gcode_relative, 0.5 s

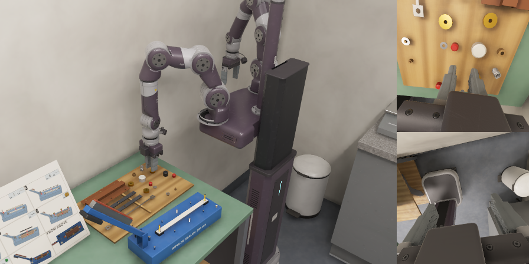R 304 -279 252, 0 0 -100, 0 -100 0, 94. L 218 388 82, -1 0 -100, 100 -6 -1, 24. Base. Camera -810 1409 1127, 52 -68 -51, -77 -63 5

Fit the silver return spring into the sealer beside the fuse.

T1 G91 G1 X0.9 Y-0.1 Z-0.3
T2 G91 G1 X69.3 Y-19.4 Z-6.2
